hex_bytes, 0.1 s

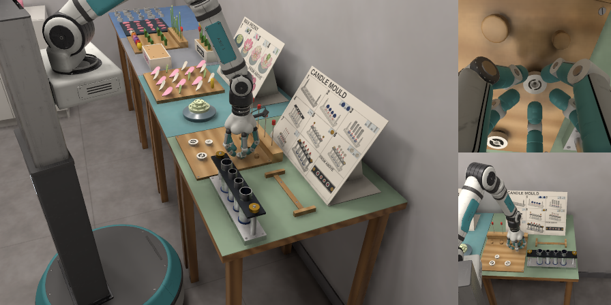R 36 767 1140, 0 100 0, -40 0 -92, 35, tips 0 -25 146, 24 -8 147, 15 20 146, -15 21 146, -25 -8 146. Camera 799, 0 56 83, 100 0 0

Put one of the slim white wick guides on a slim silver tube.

7FA7FE842800800800C938008008007F27FF7FF7F38068007FB7F27FD800800800
